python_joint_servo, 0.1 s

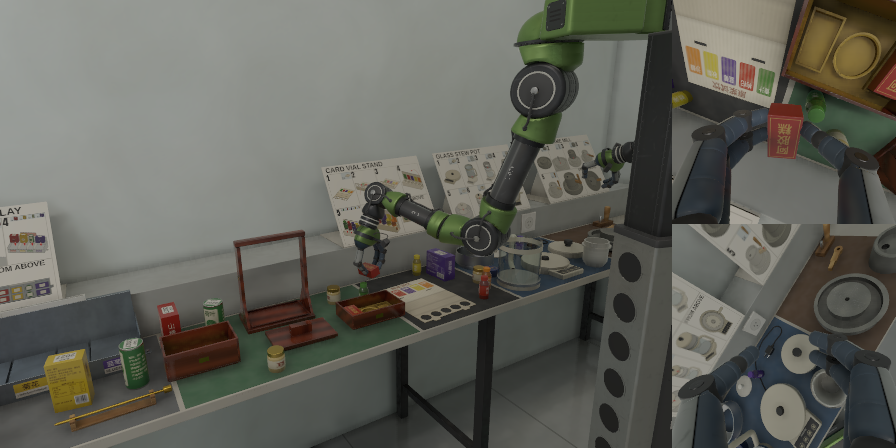R joints 24 4 121 50 -72 99, 609 -339 311, 70 -12 -71, -49 -79 -35, 54, tips 0 -36 145, 12 35 146, -12 35 146. L joints 41 13 94 -26 -96 -104, 436 553 120, 19 -13 -97, -49 84 -21, 31, tips 0 25 145, 12 -23 146, -12 -23 147. Torso joints 705. Base. Camera -921 849 664, 95 -13 -27, -15 -99 -4
right.servo_j([0.415, 0.078, 2.116, 0.873, -1.251, 1.725])
right.gripper.move(0.054)
right.move_thumb(0.000, -0.036, 0.145)
right.move_index(0.012, 0.035, 0.146)
right.move_middle(-0.012, 0.035, 0.146)
left.servo_j([0.717, 0.225, 1.642, -0.462, -1.674, -1.807])
left.gripper.move(0.031)
left.move_thumb(0.000, 0.025, 0.145)
left.move_index(0.012, -0.023, 0.146)
left.move_middle(-0.012, -0.023, 0.147)
torso.move(0.705)
base.move(0.000, 0.000, 0.000)

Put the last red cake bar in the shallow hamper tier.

right.servo_j([0.415, 0.078, 2.115, 0.872, -1.251, 1.725])
right.gripper.move(0.055)
right.move_thumb(0.000, -0.037, 0.145)
right.move_index(0.012, 0.036, 0.146)
right.move_middle(-0.012, 0.036, 0.146)
left.servo_j([0.862, 0.102, 1.813, -0.309, -1.666, -2.046])
left.gripper.move(0.016)
left.move_thumb(0.000, 0.009, 0.140)
left.move_index(0.012, -0.010, 0.143)
left.move_middle(-0.012, -0.009, 0.143)
